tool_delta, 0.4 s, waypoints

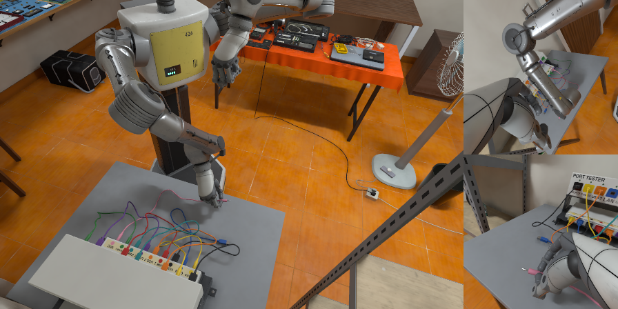R -3 879 514, 44 90 -1, -9 4 -100, 0, tips 18 41 122, 20 60 122, 7 48 68, -11 46 60. L 12 449 677, 20 98 5, 61 -17 78, 11, tips 17 -32 122, 18 -70 124, 7 -47 80, -11 -43 72. Base. Camera 923, 3 76 65, 100 -4 0

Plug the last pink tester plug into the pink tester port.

R443479416486501523501t501512495i502489495m500500500r500501500 L504420598471560451501t500500500i500500500m500500500r500500501 B500500500
